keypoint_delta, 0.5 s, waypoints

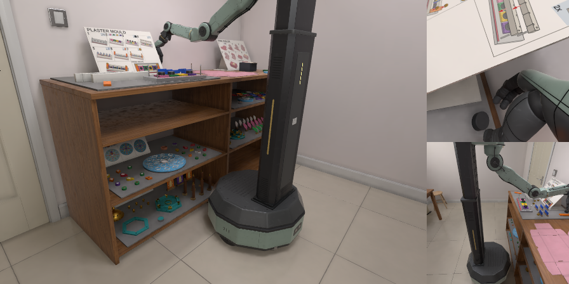R -415 93 1845, 1 98 20, -100 0 3, 52, tips 20 20 148, 30 92 150, 8 92 150, -14 48 80. Base. Camera 1045, 1 35 94, 100 -2 0

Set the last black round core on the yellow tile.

R504542496504499501495499500t500500500i500500500m500500500r500500500
